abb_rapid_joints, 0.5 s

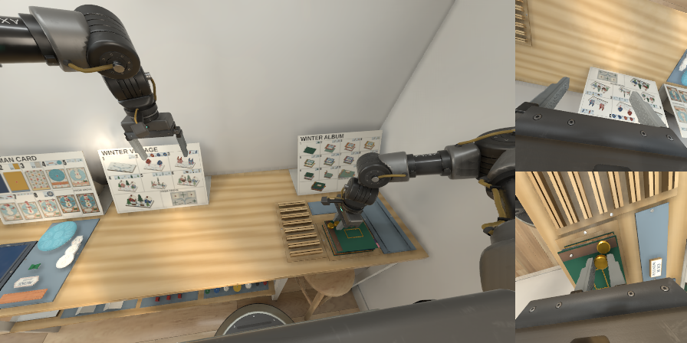R joints 91 52 -123 116 -60 -13 -115, 411 -364 89, 0 0 -100, 100 -8 0, 23. L joints 124 22 -119 91 -75 31 154, 563 219 379, 0 0 -100, 0 100 0, 110. Torso joints 804. Base. Camera 130 -10 716, 69 -9 -72, -12 -99 0
T_ROB_R: MoveAbsJ [91.2,52.5,-123.0,116.3,-60.5,-13.2,-115.2], vmax, fine, tool0;
T_ROB_R: g_MoveTo 23.0;
T_ROB_L: MoveAbsJ [123.8,22.4,-119.3,90.7,-74.6,30.8,154.4], vmax, fine, tool0;
T_ROB_L: g_MoveTo 110.0;
Set_torso [804.4];
Set_base [0.0,0.0,0.0];

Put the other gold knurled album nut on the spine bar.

T_ROB_R: MoveAbsJ [87.5,54.6,-122.5,126.8,-62.1,-21.1,-151.2], vmax, fine, tool0;
T_ROB_R: g_MoveTo 0.1;
T_ROB_L: MoveAbsJ [123.8,22.3,-119.3,90.5,-74.7,30.9,154.3], vmax, fine, tool0;
Set_torso [803.4];
